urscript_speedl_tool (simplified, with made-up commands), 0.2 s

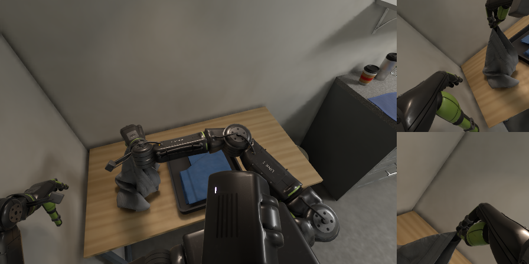R -295 636 524, -25 86 44, -44 -50 74, 0, tips 15 43 124, 22 50 126, 5 50 126, -12 47 122, -27 48 109. L -454 621 266, 0 100 0, 29 0 -96, 96, tips 15 12 123, 21 -106 124, 4 -106 125, -13 -107 122, -28 -104 102. Base. Camera 1029, -3 75 66, 100 4 0

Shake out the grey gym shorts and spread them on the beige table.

right: speedl(in_tool([0.000, 0.000, 0.000, 0.00, 0.00, 0.00]), a=5)
right: rq_move(255)
right: set_thumb([0.000, 0.000, 0.000])
right: set_index([0.000, 0.000, 0.000])
right: set_middle([0.000, 0.000, 0.000])
right: set_ring([0.000, 0.000, 0.000])
right: set_little([0.000, 0.000, 0.000])
left: speedl(in_tool([0.000, 0.000, 0.000, 0.00, 0.00, 0.00]), a=5)
left: rq_move(0)
left: set_thumb([0.000, 0.000, 0.000])
left: set_index([0.000, 0.000, 0.000])
left: set_middle([0.000, 0.000, 0.000])
left: set_ring([0.000, 0.000, 0.000])
left: set_little([0.000, 0.000, 0.000])
set_base([0.000, 0.000, 0.00])
